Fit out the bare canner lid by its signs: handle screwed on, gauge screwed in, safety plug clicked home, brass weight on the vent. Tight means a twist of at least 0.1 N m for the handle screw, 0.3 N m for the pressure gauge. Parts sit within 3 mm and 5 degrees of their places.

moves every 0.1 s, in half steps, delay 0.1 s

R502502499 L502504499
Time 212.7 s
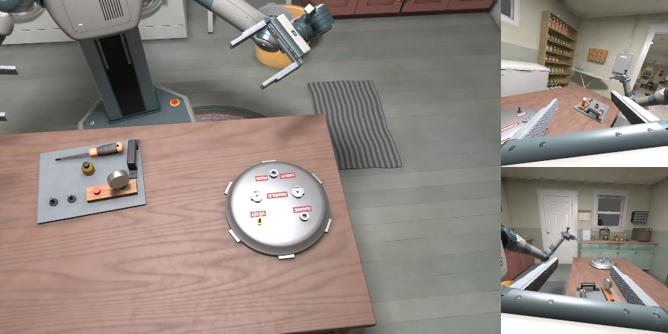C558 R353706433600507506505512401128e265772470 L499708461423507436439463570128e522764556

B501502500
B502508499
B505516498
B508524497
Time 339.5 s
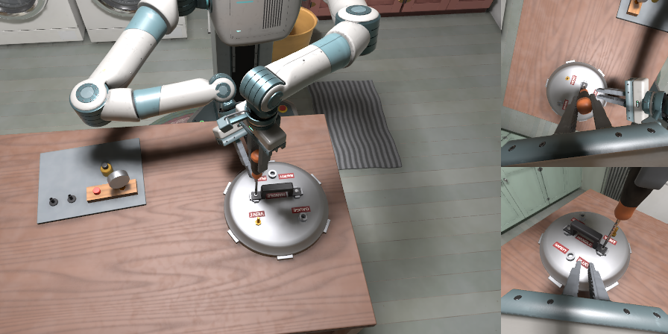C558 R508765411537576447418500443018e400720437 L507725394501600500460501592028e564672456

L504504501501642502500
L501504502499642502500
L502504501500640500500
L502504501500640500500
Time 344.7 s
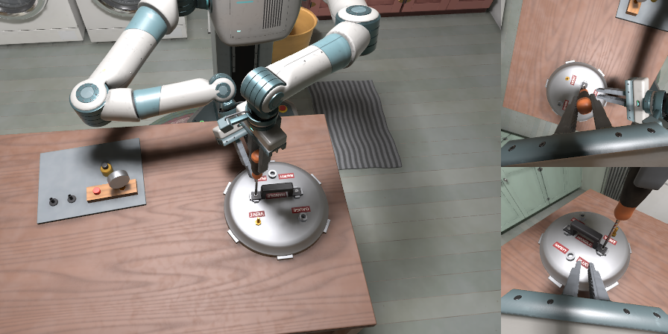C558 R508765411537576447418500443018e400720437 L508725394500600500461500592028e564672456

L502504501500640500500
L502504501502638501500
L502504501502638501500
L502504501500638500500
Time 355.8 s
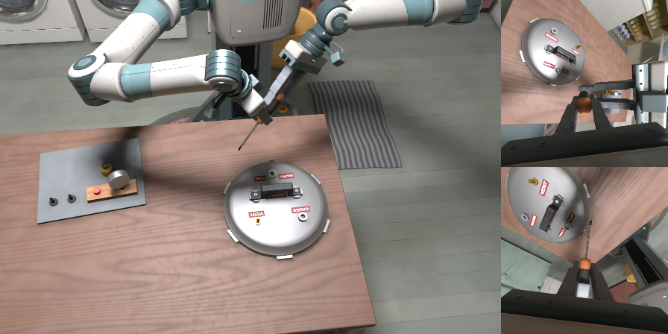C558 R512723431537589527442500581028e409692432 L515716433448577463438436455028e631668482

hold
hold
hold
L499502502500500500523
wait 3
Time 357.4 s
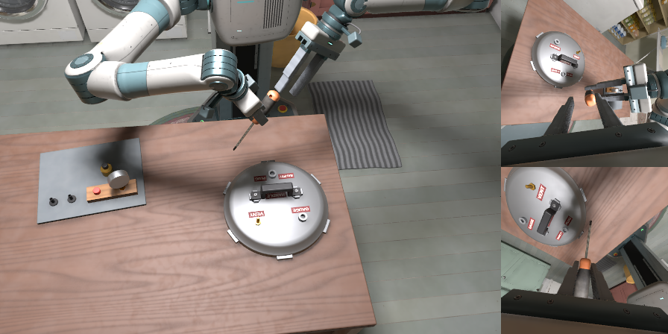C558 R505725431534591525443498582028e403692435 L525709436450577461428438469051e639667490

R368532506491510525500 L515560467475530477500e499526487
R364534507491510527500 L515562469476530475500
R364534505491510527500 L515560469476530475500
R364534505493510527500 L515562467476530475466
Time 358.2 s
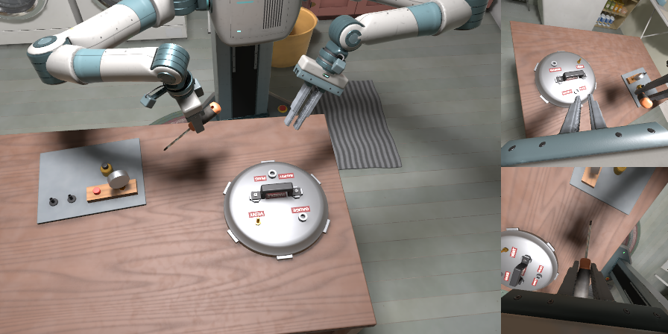C558 R461736432509599513455493589028e376693452 L530729425458579456410459513017e638677485

R364532505489512524500 L517572467478530473500e495526486
R364532505489512526500e436510568 L517576469478530473500
R364532505489512526500e439506571 L515578469478532473500
R364530505487510525500 L517584467480530474500
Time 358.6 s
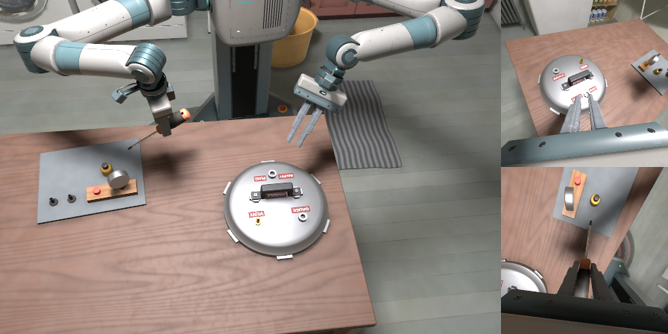C558 R438742432496600507463492592028e364695465 L533741419462580453409476534017e637682482

R366532505487512524500 L517586467480530474500
R368536506487510524500 L516582471482528474500
R370546504487512524500 L513566476485522479500
R379558505488510522500 L509548484490516485500
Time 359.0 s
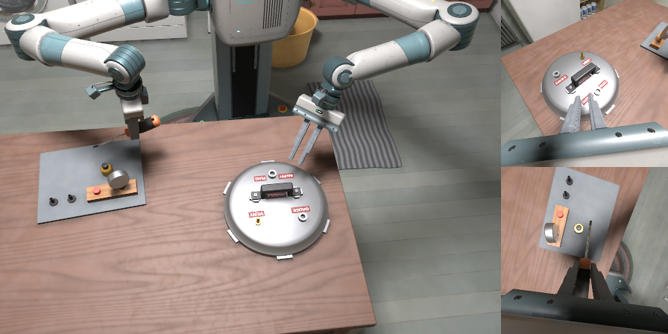C558 R415747433483599500470494595028e355699478 L535755413465580451414494551017e635689479

R387570505488510520500
R398584503489508518500
R410594505490508516500
R427590503490506514500
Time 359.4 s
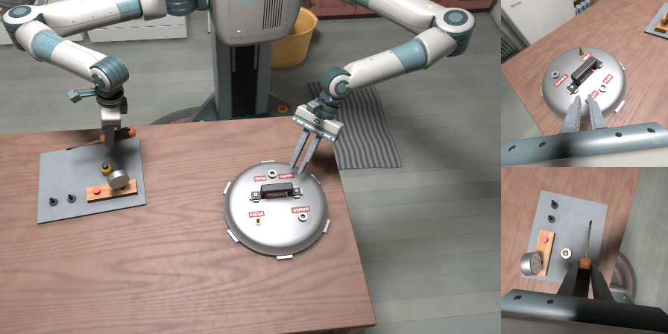C558 R396760433473596496476497597028e348703491 L536759411467580450417500555017e635690479

R448576502493504511500
R468556502
R487540503
R495524503
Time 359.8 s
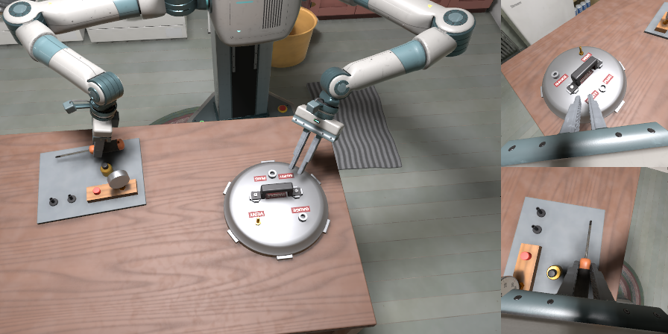C558 R387772433467594493478499598028e347704495 L536759411467580450417500555017e635690479

hold
R501504502
hold
hold
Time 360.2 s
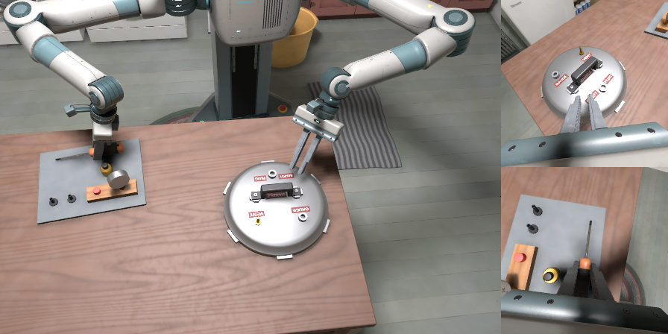C558 R387774433467594493478500598028e347704496 L536759411467580450417500555017e635690479

hold
R501502502500500500522
hold
hold
hold
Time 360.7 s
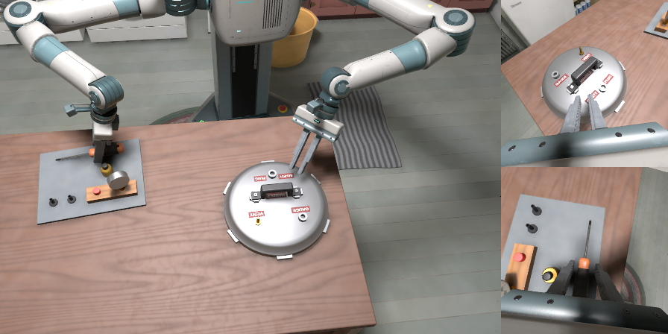C558 R387774433467594493478500598050e347704496 L536759411467580450417500555017e635690479

hold
hold
hold
R501478502
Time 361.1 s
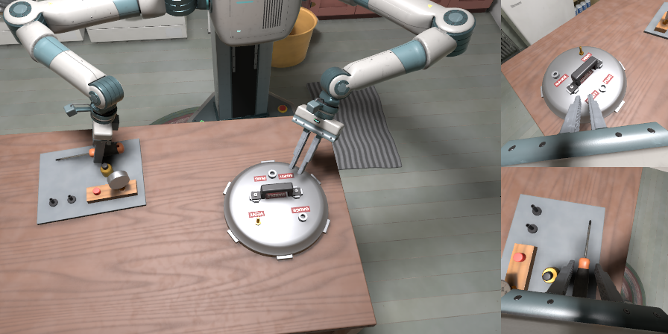C558 R387774433467594493478500598050e347704496 L536759411467580450417500555017e635690479

R502450501500498500500
R502412499502492501500
R505390497506484500500
R507392496510474501500
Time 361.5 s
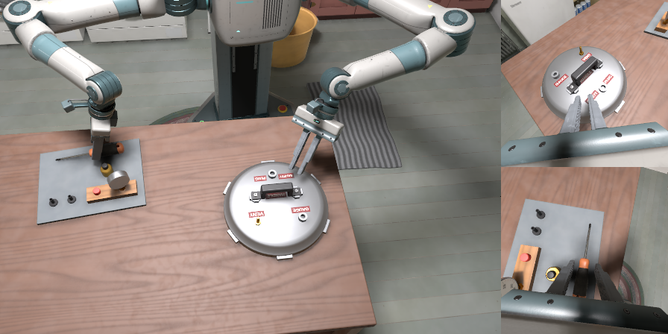C558 R387767433467594492477500597050e347704496 L536759411467580450417500555017e635690479

R510410492513464499494
R511436491515458500500
R511454489515456500500 L501502502
R511472489516454500500
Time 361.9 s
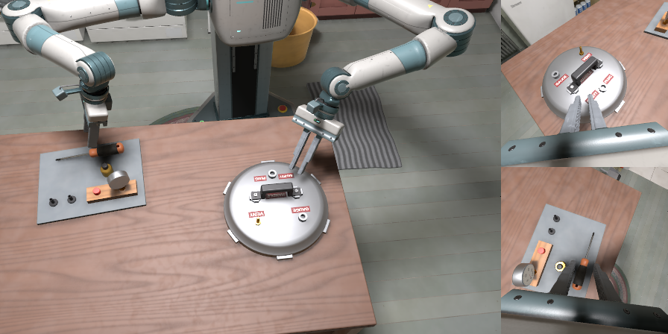C558 R388750431469595493457493590044e348701493 L536759411467580450417500555017e635690479

R513482489515454500500
R514490487517450498500e509490484
R514494485518442496500
R518498480521424497500
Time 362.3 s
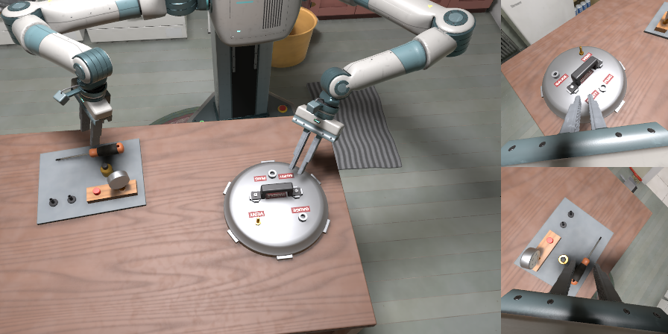C558 R390747429472596494433485573044e349700490 L536759411467580450417500555017e635690479

R523500477526408497500
R526502472528396495500
R527500470528392495500
R527500470526390495500
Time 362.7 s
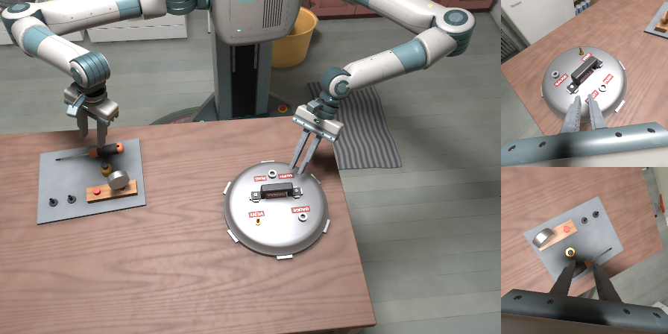C558 R394747425477597495406480527044e351700486 L536759411467580450417500555017e635690479

R528500472524388494500e516494473
R528502472522388494500e513492475
R526500472519386493500
R526500472519386493500
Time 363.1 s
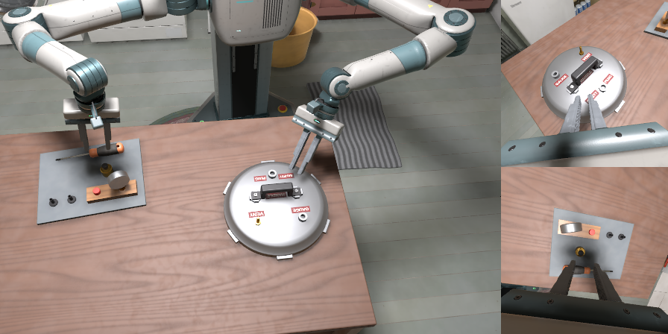C558 R398747419484599497409484463044e353699482 L536759411467580450417500555017e635690479

R526500472517386492500
R529502470515386492500
R527502470513388491500
R527500470511386491500
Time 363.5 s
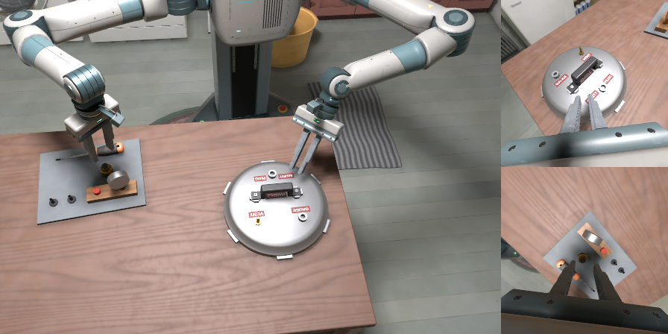C558 R402747414490600498451494413044e355699478 L536759411467580450417500555017e635690479

R527500470509386490500e518496472
R529500470507386489500e518494472
R529502470505392491500e517492474
R533508463502418492500e524498463
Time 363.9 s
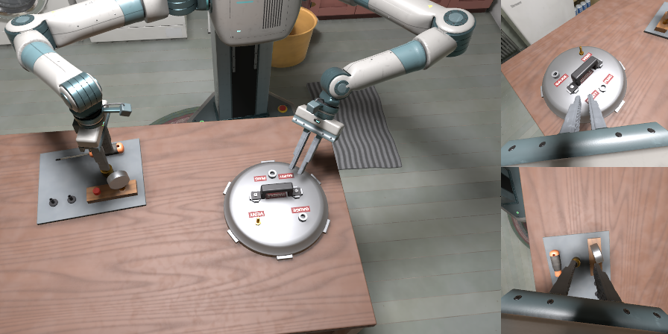C558 R407747409497600500514500401044e357699474 L536759411467580450417500555017e635690479

R531514461501448496500
R525512469501474498500
hold
hold
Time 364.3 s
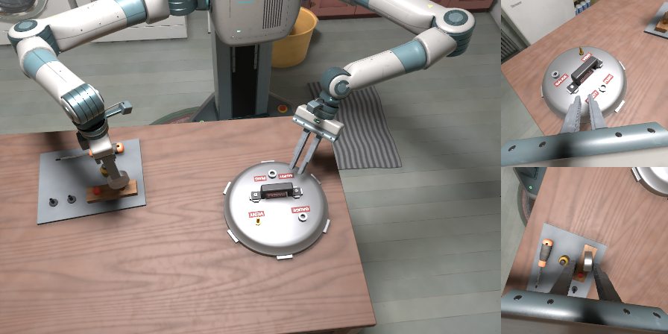C558 R411749403500600501543501410044e361699469 L536759411467580450417500555017e635690479

hold
R501502502
hold
R502510501500498500500
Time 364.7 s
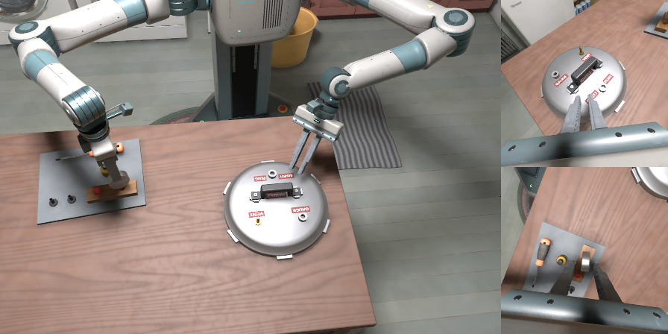C558 R411749402500600500544500410044e361699469 L536759411467580450417500555017e635690479

R501526498500492500500
R501544498500490500500
R500558500
R502560501
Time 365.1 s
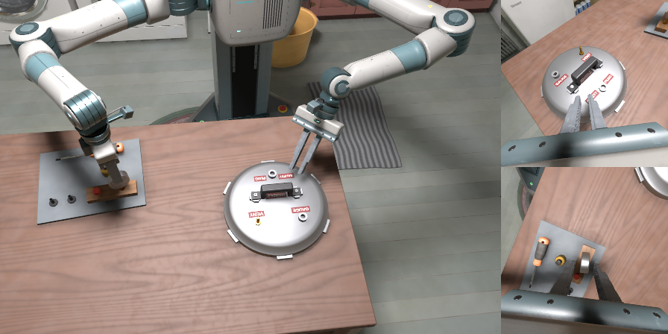C558 R411754402500600500547500412044e361701469 L536759411467580450417500555017e635690479

R501552502
R501534502498498499500
R501518502
hold
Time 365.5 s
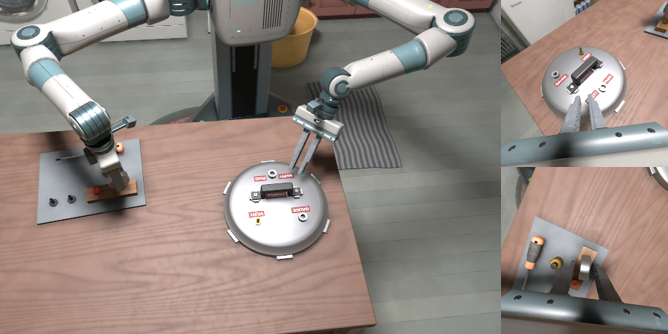C558 R411762402500600500548500412044e360703470 L536759411467580450417500555017e635690479

hold
hold
R499500502500500500460
R499500502500500500460
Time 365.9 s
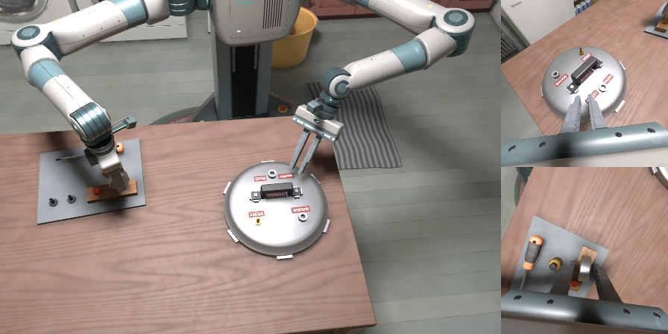C558 R412762402500600500548500412033e360703470 L536759411467580450417500555017e635690479

R501500502500500500467
R501500502
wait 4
R504500501
hold
hold
hold
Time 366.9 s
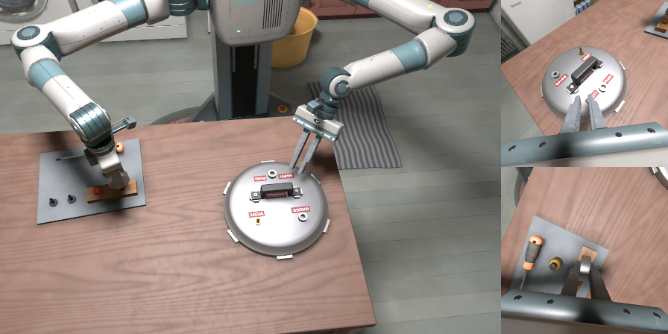C558 R412762402500600500548500412021e360703469 L536759411467580450417500555017e635690479

R501476502
R503448503
R510412501498498501500
R526392497496494501500
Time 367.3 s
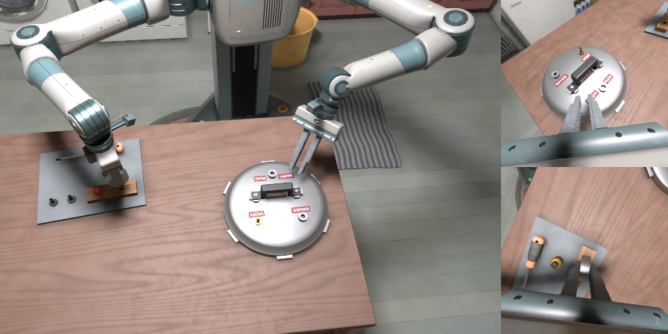C558 R412756402500600500548499413021e361701469 L536759411467580450417500555017e635690479

R556398490492484500500e531460463
R587418484488474499500
R614448477484466500500
R629470475484464500500
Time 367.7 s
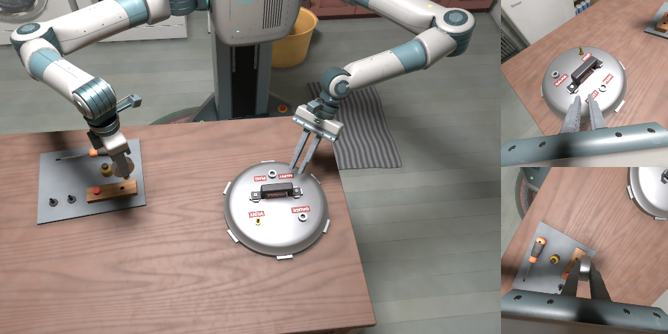C558 R424741399501600494559494419021e366696462 L536759411467580450417500555017e635690479

R635486474484462500500
R638492473485460500500
R637496475487460503500
R639496475487460503500
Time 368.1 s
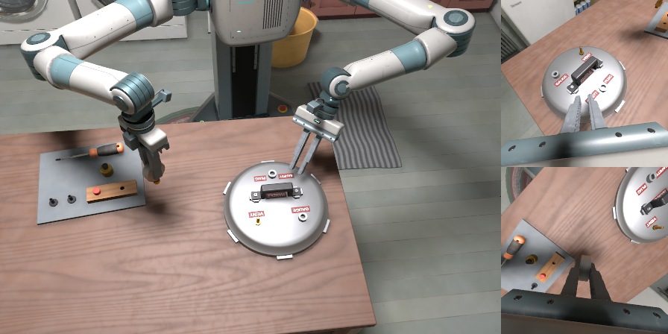C558 R446739394502599486575489435021e377695451 L536759411467580450417500555017e635690479

R639498477490460506500e593482432
R639498477493462504500e601484432 Le498492499
R637498477494462507500e609486434
R637498477497462505500e616486438
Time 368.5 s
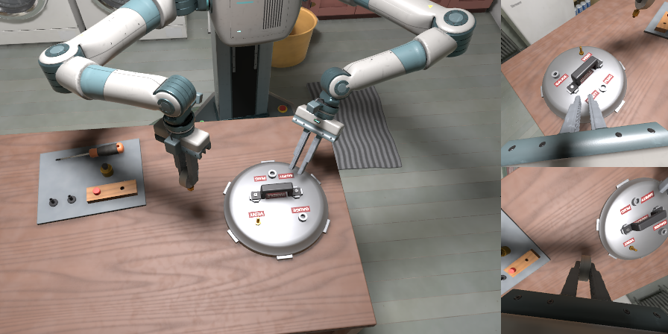C558 R469739389503598482588489454021e394692440 L536759411467580450417500555017e635689479

R636500479500460506500
R636500481502460507500
R636502481504460507500
R636504481506460508500
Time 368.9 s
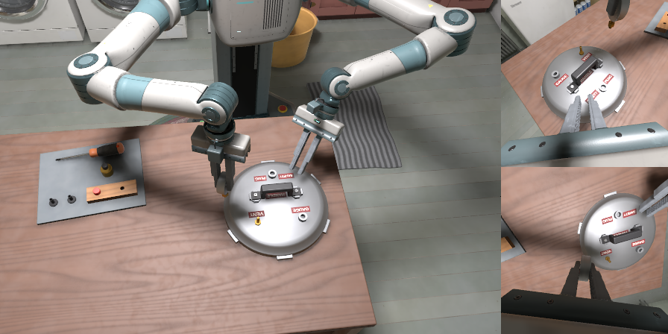C558 R489739386503599484596493473021e409691432 L536759411467580450417500555017e634689479

R635504483509460506500
R635504483511460507500
R635506483513462506500
R635508483513462506500
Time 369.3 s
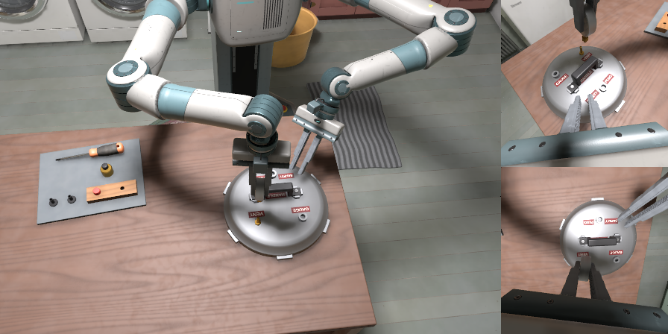C558 R512739382502600490600498496021e432690426 L536759411467580450417500555017e634689479

R630522485514464504500
R620534485512468503500
R594546488508478502500
R567546491504488501500
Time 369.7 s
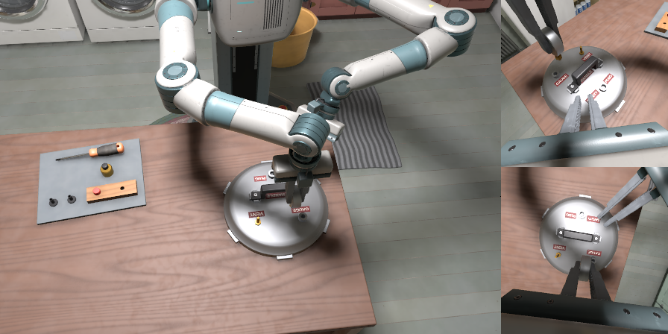C558 R536744379500600500598500517021e466691427 L536759411467580450417500555017e634689479

R535534495
hold
hold
R498502501
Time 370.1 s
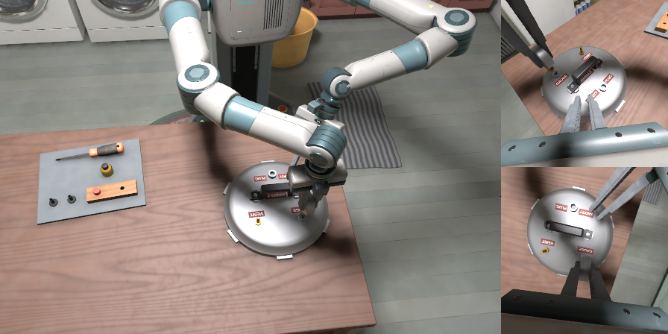C558 R540748378500600500598500519021e472693427 L536759411467580450417500555017e635689479

hold
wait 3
R495500503
hold
R495500503
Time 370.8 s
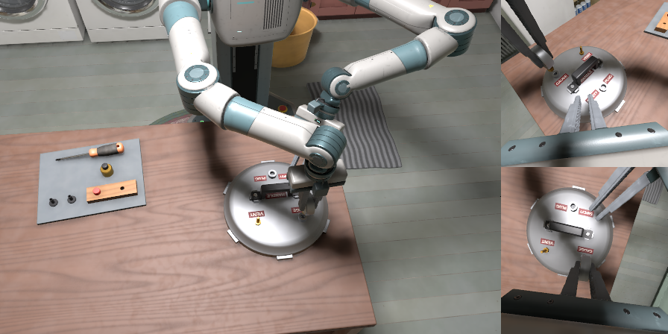C558 R540749378500600500598500519021e471693427 L536759411467580450417500555017e635689479

hold
hold
R497504503 L498514501
R495508503 L498526501
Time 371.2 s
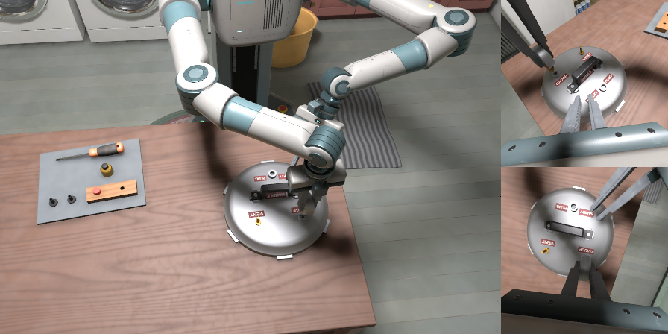C558 R540749378500600500598500519021e471693427 L536760411467580450417500555017e635690479

R496514501 L498534501
R498518501 L498532501
R499518502 L498528501
R499518504 L499524502
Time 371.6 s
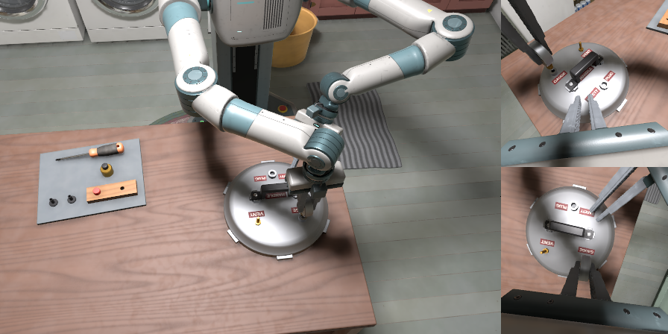C558 R540751378500600500598500519021e471694427 L536765411467580450417500555017e634694478

R497516503
R497514503 L499512502
R498514501
R498512501
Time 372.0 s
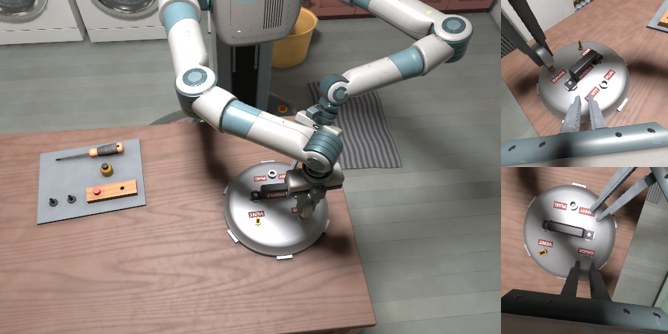C558 R539754378500600500598500519022e470696427 L536765411466579449417500555017e635695478

hold
hold
R499504502498546499500
R499502502498592499500
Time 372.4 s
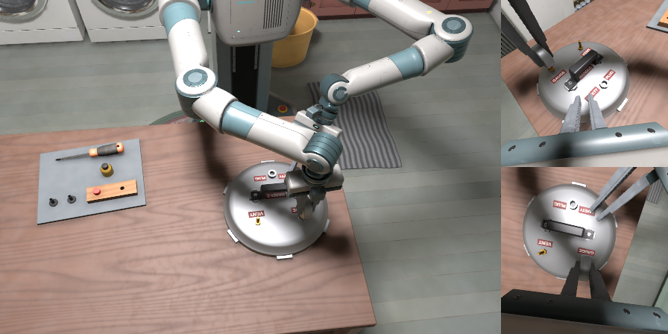C558 R539754378500600501599500514021e470696427 L536765411466579449417500555017e635695478

R499502502498628499500
R499502502498640499500
R499502502498642501500
R499502502499644502500
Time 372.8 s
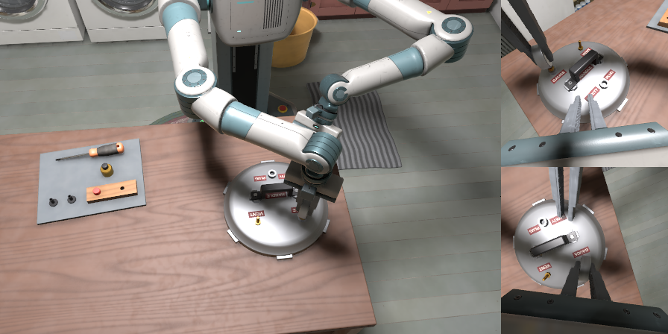C558 R539754378500600501587500451021e470696427 L536765411466579449417500555017e635695478

R499502502499644502500
R499502502499644502500
R499502502499644502500
R499502502499644502500
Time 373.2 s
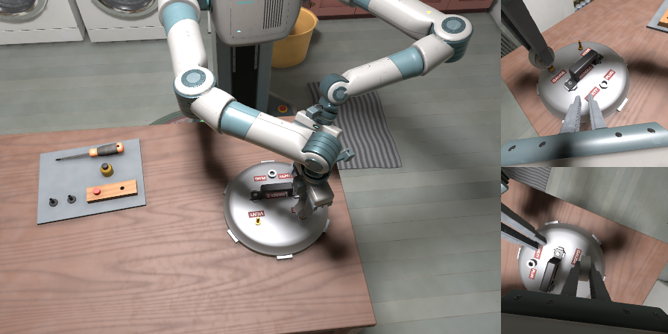C558 R539754378501600500512500401021e469696427 L536765411466579449417500555017e635695478

R499502502499644502500
R499502502499644502500
R499502502500644500500
R500502500502644501500
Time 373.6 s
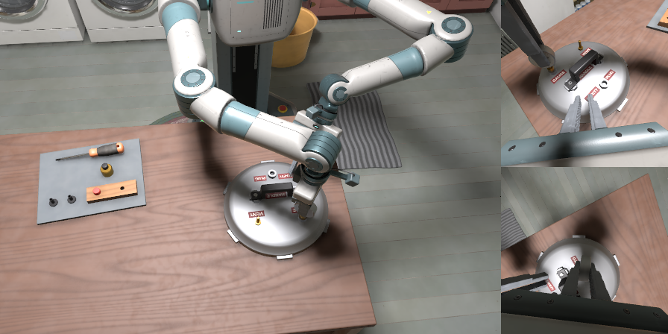C558 R539754378501600500435500424021e469696427 L536765411466579449417500555017e635695478

R500502500502644501500
R500502500502644501500
R498502499502644501500
R498502501502644501500
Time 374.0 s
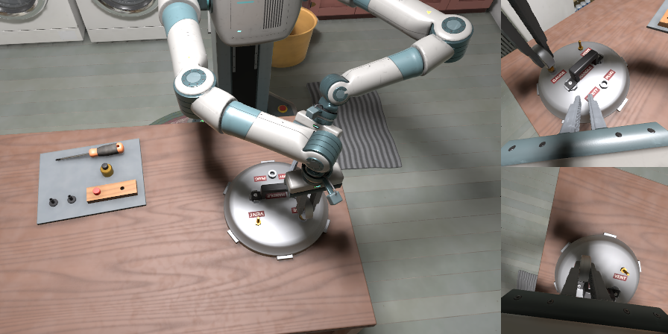C558 R540754378500600499401500486021e470696427 L536765411466579449417500555017e635695478

R498502501502644501500
R498502501500644500500
R498502501501644498500
R498502501501640498500
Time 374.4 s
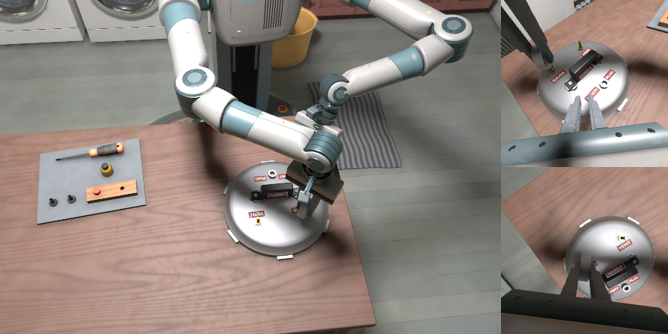C558 R540754378500600499430500571021e470696427 L536765411466579449417500555017e635695478

R498502501501614498500
R498502501501584498500
R498502501501548498500
R498502501501524498540
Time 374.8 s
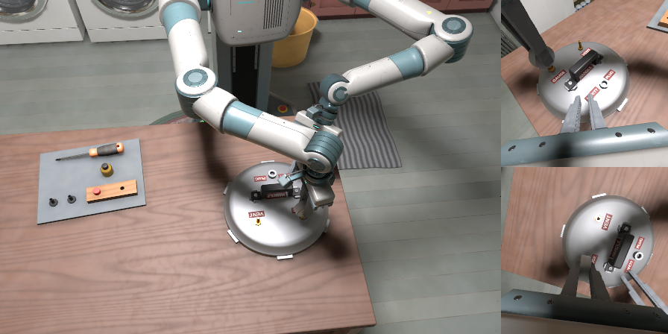C558 R540754378499600500475500597021e470696427 L536765411466579449417500555017e635695478

R498502501501508498540
R498502501501502498540
R498502501500500500519
hold
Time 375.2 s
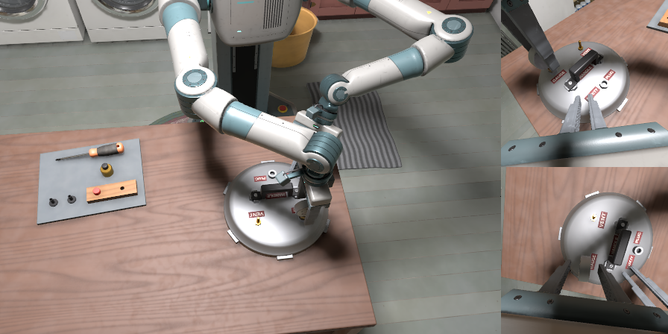C558 R540754378500600500481500598076e470696427 L536765411466579449417500555017e635695478

hold
R498500501500492500500
R498500501501454498500
R498502501501410498500
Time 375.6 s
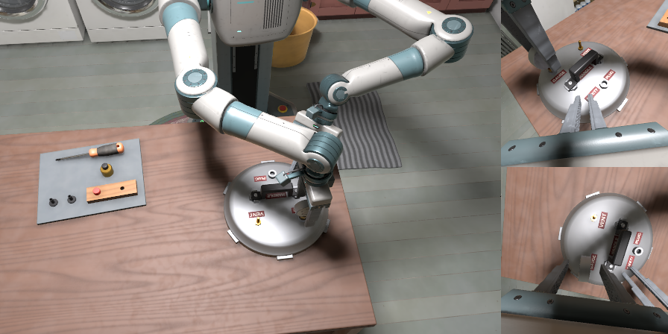C558 R539754378500600500474500597076e470696427 L536765411466579449417500555017e635695478

R499502502500376500500
R499502502500362500500
R499500502500358500500
R498500501500356500500
